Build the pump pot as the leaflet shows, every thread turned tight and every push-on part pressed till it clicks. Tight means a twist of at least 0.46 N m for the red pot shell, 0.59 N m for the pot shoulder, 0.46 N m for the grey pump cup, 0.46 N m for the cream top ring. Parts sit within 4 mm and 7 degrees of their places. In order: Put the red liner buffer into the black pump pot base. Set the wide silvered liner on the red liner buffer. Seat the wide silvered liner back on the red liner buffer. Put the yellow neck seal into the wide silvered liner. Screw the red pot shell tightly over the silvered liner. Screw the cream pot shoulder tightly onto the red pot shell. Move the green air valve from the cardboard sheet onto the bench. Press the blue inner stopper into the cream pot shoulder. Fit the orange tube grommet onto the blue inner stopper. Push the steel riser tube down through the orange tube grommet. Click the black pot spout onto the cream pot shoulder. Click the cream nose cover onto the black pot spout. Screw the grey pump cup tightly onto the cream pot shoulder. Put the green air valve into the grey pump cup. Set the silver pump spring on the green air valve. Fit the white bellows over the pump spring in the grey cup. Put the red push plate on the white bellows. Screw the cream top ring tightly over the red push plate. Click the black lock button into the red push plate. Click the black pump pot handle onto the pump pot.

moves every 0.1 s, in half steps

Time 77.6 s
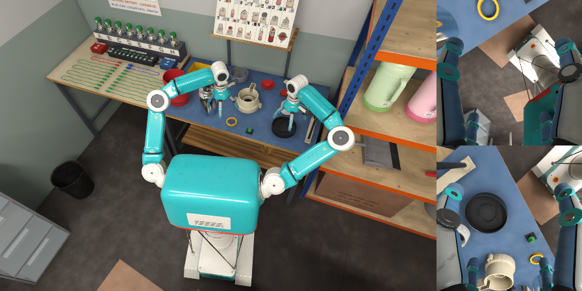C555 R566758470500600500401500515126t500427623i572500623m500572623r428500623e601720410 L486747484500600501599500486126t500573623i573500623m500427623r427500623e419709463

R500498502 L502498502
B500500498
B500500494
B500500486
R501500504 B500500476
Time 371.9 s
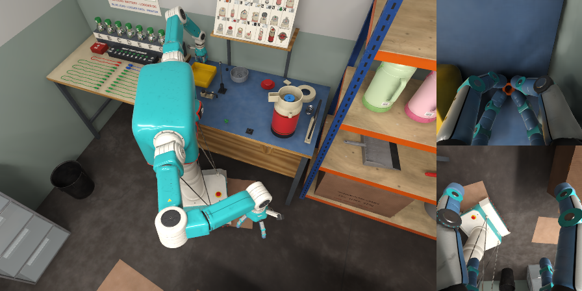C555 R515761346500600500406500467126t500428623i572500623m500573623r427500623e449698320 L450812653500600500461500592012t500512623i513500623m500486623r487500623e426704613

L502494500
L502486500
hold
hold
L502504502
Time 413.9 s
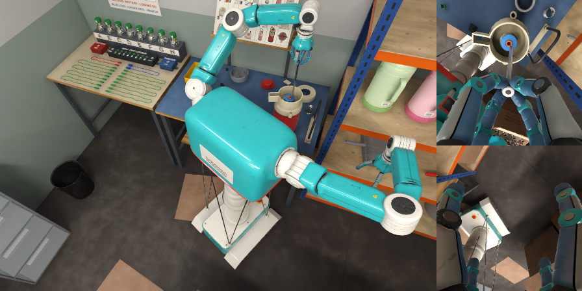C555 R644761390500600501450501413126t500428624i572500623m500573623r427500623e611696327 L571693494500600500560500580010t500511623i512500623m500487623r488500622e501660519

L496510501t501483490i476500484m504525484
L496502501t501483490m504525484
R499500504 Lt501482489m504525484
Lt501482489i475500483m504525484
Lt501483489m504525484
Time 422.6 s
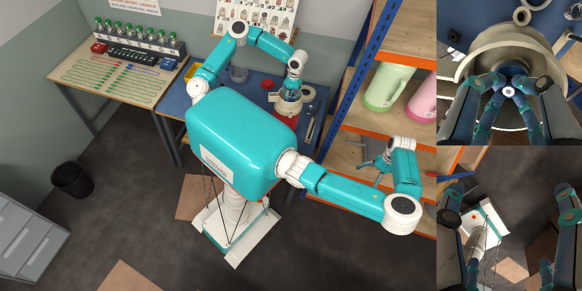C555 R645761390500600501450500413126t500428624i572500623m500573623r427500623e611696327 L571747495500600500560500580016t500514624i515500623m500484624r485500623e505681533

Lt500508499i506500499m500495499r494500500
Lt500506499r496500500
Lt500503500i503500500
Lm500499500
hold
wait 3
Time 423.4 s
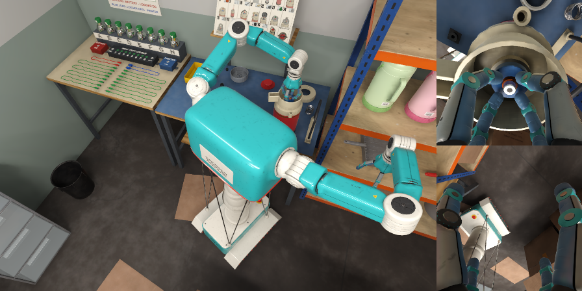C555 R645761390500600501450500413126t500428624i572500623m500573623r427500623e611696327 L571747495500600500560500580026t500520623i520500623m500480623r481500623e505681533

L498502500
hold
hold
hold
L498476502
L493452503500498500500t500504500i504500500m500496500r495500500
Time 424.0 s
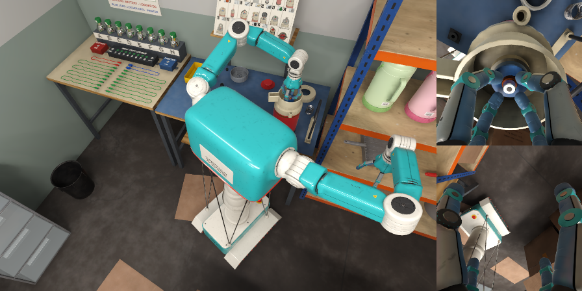C555 R645761390500600501450500413126t500428624i572500623m500573623r427500623e611696327 L571745495500600500560500580026t500520623i520500623m500480623r481500623e505680533

L477452514500494500500t500506500i506500500m500494500r493500500
L455466526500490500500e478470500
L429478546500486500500
L408486558500482502500
L396496567500482502500
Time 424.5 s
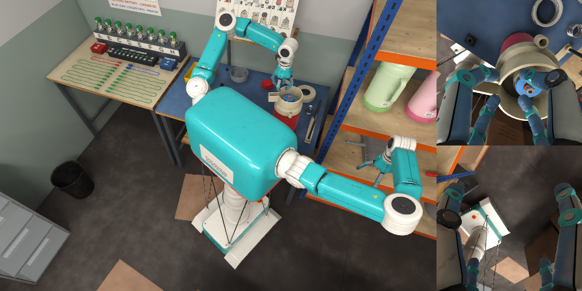C555 R645761389500600501450500413126t500428624i572500623m500573623r427500623e611696327 L557736504500600500551500586038t500526623i526500623m500474623r474500623e489673539

L392502568500482500500
L394506568500482500500
L394512568500482502500
L396520570500482502500
L400528571500480500500
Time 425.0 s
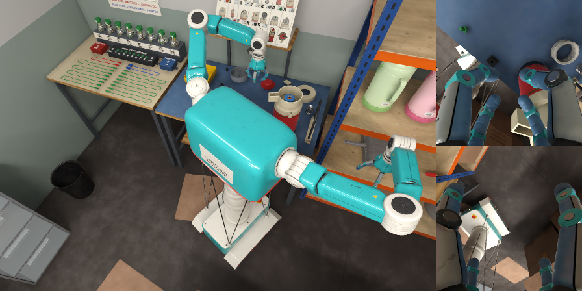C555 R645761389500600501450500413126t500428624i572500623m500573623r427500623e611696327 L529738523500600500535500594038t500526623i526500623m500474623r474500623e457676548

L404540570500478500500e419516499
L409552567500476502500
L415562564500476500500
L418570562500476500500
L416574560500476500500
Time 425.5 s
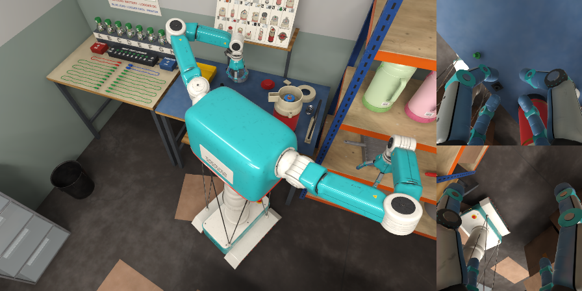C555 R644761390500600501450500413126t500428624i572500623m500573623r427500623e611696327 L505752541500600500513500599038t500526623i526500623m500474623r474500623e431685546

L417574556500476500500
L415574554500476500500
L413574555500476500500
L413572555500476500500
L411570553500478500500
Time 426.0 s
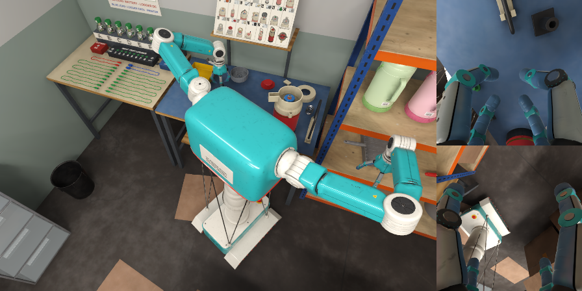C555 R644761389500600501450501413126t500428624i572500623m500573623r427500623e611696327 L481772557500600500491500600038t500526623i526500623m500474623r474500623e415692540

L411570553500478500500
L411570553502476500500
L416570550502476500500
L423568543500478500500
L444560530500480500500
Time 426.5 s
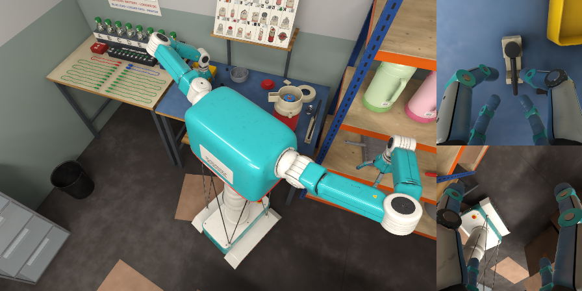C555 R644761389500600501450501413126t500428624i572500623m500573623r427500623e611696327 L459791570500600500470500595038t500526623i526500623m500474623r474500623e410695538

L464546520500484500500
L482526511500490500500
hold
hold
hold
hold
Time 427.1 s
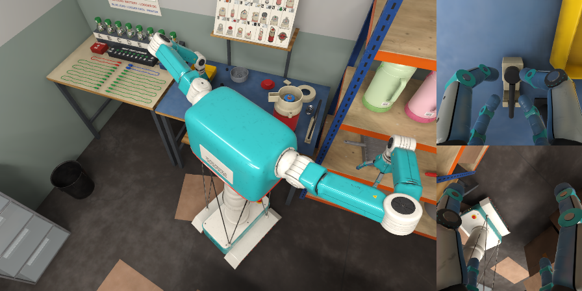C555 R644761389500600501450501413126t500428624i572500623m500573623r427500623e611696327 L454797572500600500462500593038t500526623i526500623m500474623r474500623e411696539

L497504504
L499504504
hold
L499504504
hold
hold
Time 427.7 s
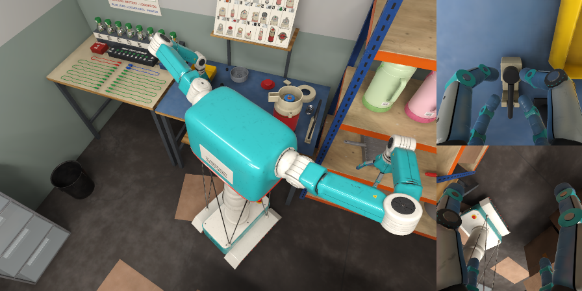C555 R644761389500600501450501413126t500428624i572500623m500573623r427500623e611696327 L454797573500600500462500593038t500526623i526500623m500474623r474500623e412696539

L497518504
L499532504500502500500t500497500i497500500m500503500r503500500e516500511
L499538504t500494498i491500497m500508498r508500498
L499532506t500498500i497500500m500503500r502500500
L495522503t500493498i491500497m500508497r508500497
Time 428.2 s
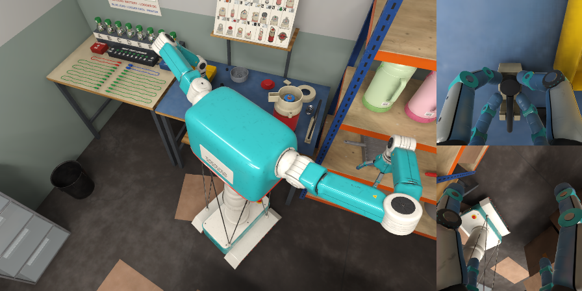C555 R645761389500600501450501413126t500428624i572500623m500573623r427500623e611696327 L455804573500600500463500593029t500522623i521500622m500479622r478500622e416698542

Lt500501501i502500501m500498501r499500501
Lm500498501
Lt500498501i499500502m500500502r500500502
Lt500496500i497500501m500503501r503500501
Lt500495500i496500500m500505500r504500500
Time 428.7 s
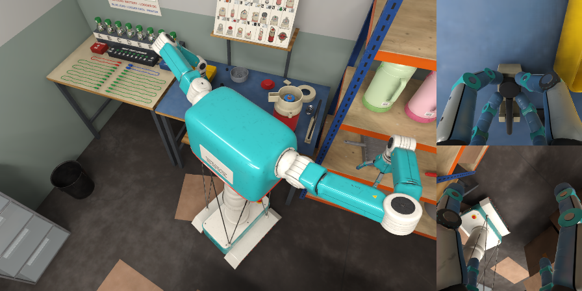C555 R644761389500600501450501413126t500428624i572500623m500573623r427500623e611696327 L455804573500600501463500593024t500518623i519500623m500480623r480500623e416698543

Lt500495500i494500500m500506500r505500500
Lt500497500m500503500r505500500
Lt500495498i492500497m500508497r508500497
Lt500483490i477500485m500524485r524500485
Lt500474481i465500471m500537471r535500472
Lt500472479i462500467m500539467r538500468
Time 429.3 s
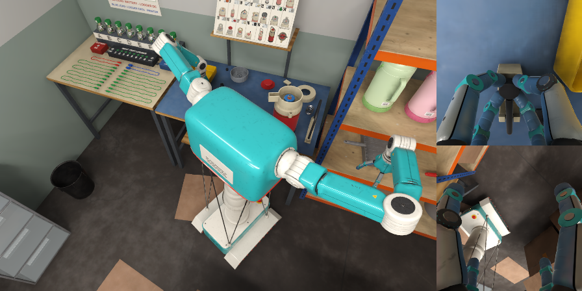C555 R644761389500600501450501413126t500428624i572500623m500573623r427500623e611696327 L455804573500600500463500593017t500515622i515500622m500484623r484500622e416698543

Li463500469
Lt500474481i464500470
hold
hold
L497484504
L500466502498504500500
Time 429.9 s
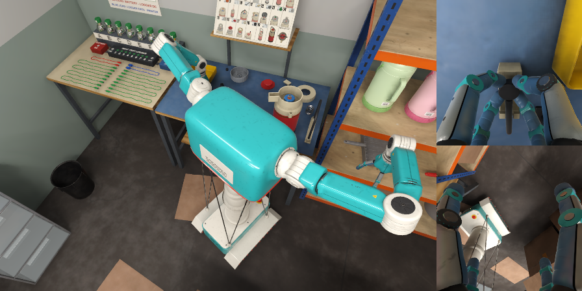C555 R644761390500600501450500413126t500428624i572500623m500573623r427500623e611696327 L455801573500600500463500593017t500514622i515500622m500484622r484500622e415698542

L509458496498516500500
L519458487500528500500
L542450473500542500500
L565442457498552500500
L579436447498554498500
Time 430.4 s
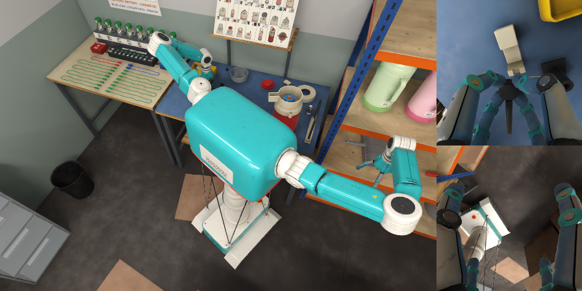C555 R644761389500600501450500413126t500428624i572500623m500573623r427500623e611696327 L466786565500600500498500600017t500514622i515500622m500484622r484500622e411694538

L581434444498556498500
L584434442498556500500
L586432442498556500500
L583430444498558500500e556476528
L581430446500562500500
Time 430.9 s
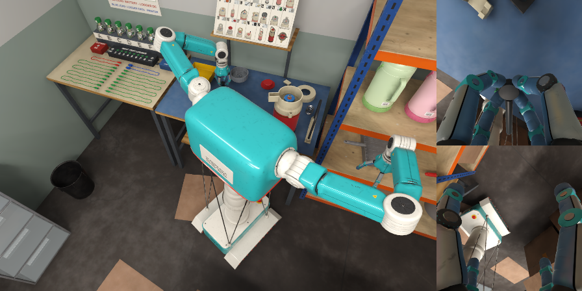C555 R644760390500600501450501413126t500428624i572500623m500573623r427500623e611696327 L490767549500600500550500587017t500514622i515500622m500484622r484500622e418691542

L581428446500566500500
L581428446498570498500
L583428448498574498500
L585434446498574500500
L592442444498570500500e625458517
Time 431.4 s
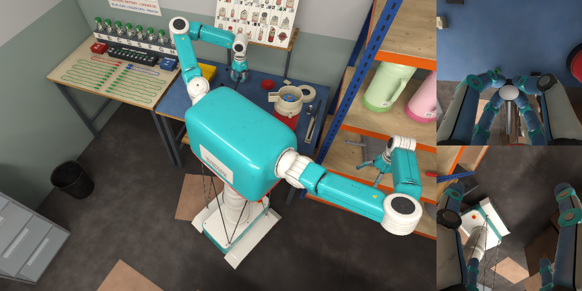C555 R644761389500600501450501413126t500428624i572500623m500573623r427500623e611696327 L513747534500600501593500536017t500514622i515500622m500484622r484500622e437683548

L596450440498566500500e633458508
L597458438498560500500e638464499
L599464437498556498500e641470487
L599470437498554498500
L601472437500552498500
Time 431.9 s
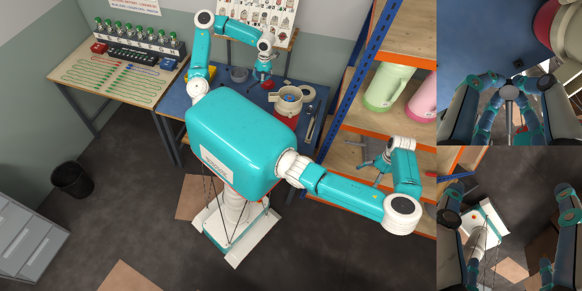C555 R644761389500600501450501413126t500428624i572500623m500573623r427500623e611696327 L541736516499600500598501481017t500514622i515500622m500484622r484500622e468676547

L601476435500552498500
L601480435498554498500
L597486436498554498500e630498436
L588492441500552498500
L567502455500546498500
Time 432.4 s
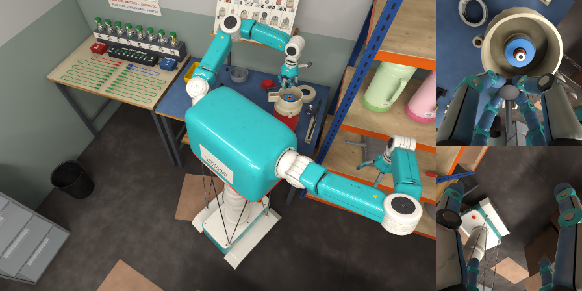C555 R645761389500600501450501413126t500428624i572500623m500573623r427500623e611696327 L567732498500600500577500436017t500514622i515500622m500484622r484500622e498676536

L542512473500538500500
R497500506 L516510491498522498500
L502504498i464499470r537499468
Li464499470m499538467r537499468
Li464499470m499538467r537499468
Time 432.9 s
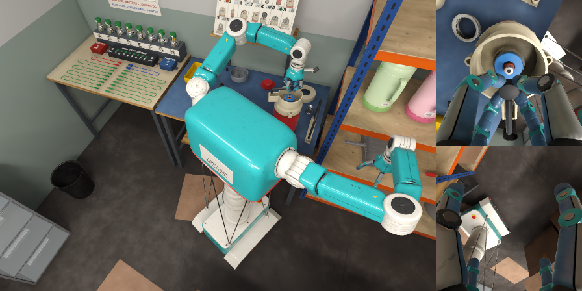C555 R645761389500600501450501413126t500428624i572500623m500573623r427500623e611696327 L571733495500600500568500426017t500514622i515500622m500484622r484500622e504679533

Li464499470r537499468
Li464499471m499538468r537499469
L494500501i464499471m499538468r537499469
Li464499471m499538468r537499469
Li464499470r537499468
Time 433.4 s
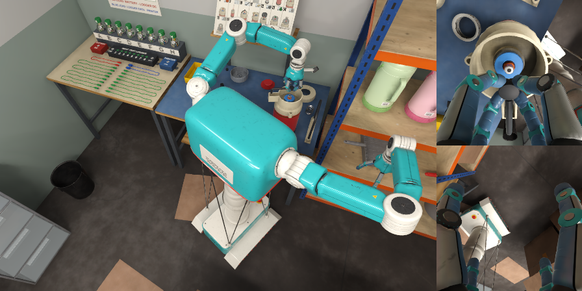C555 R645761390500600501450501413126t500428624i572500623m500573623r427500623e611696327 L571733495500600500568500427017t500514622i515500622m500484622r484500622e503679533

Li464499470r537499468
Li464499470r537499468
Li464499471m499538468r537499469
L496504501i464498471m499538468r537499469
L496508501i464498470r537498468
